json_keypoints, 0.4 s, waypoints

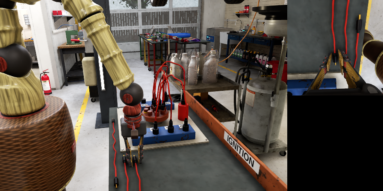R 461 -91 22, -1 5 -100, -100 -10 0, 25. Base. Camera 479 -814 548, 3 94 -34, 100 -5 -4
{"arm": {"points": [462.3, -96.9, 141.4, 484.1, -88.6, 21.5, 438.9, -93.0, 21.6]}, "base": [0.0, 0.0, 0.000]}

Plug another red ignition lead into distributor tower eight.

{"arm": {"points": [462.2, -96.8, 140.7, 471.3, -89.8, 20.8, 451.4, -91.7, 20.8]}, "base": [-0.1, 0.1, 0.000]}
